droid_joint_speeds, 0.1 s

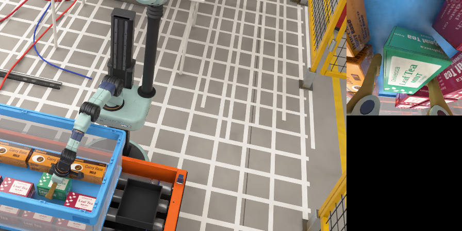R joints 9 74 47 -21 55 94, 474 -132 170, 5 -31 -95, 100 -1 6, 100. Torso joints 487. Camera 1500 388 1797, -70 -5 -71, -18 98 12

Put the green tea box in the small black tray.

[0.00, 0.00, -0.01, 0.00, 0.00, 0.00, 0.00, 0.000]
